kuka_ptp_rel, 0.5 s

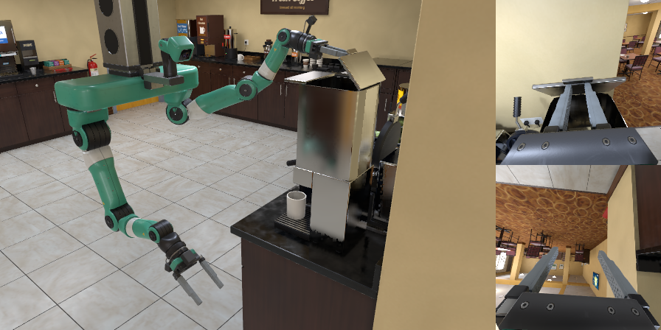R joints 0 12 94 0 -49 0, 535 -200 65, 84 0 -54, 0 100 0, 80. L joints 27 103 46 -152 73 -14, 627 396 699, 99 0 -17, 0 -100 0, 25. Torso joints 627. Base. Camera 1215 -822 862, -59 71 -39, 77 64 -1

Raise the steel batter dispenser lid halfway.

L: PTP_REL {A1 9.58, A2 -6.39, A3 26.05, A4 13.92, A5 17.21, A6 7.58}
L: GRIP(80.0)
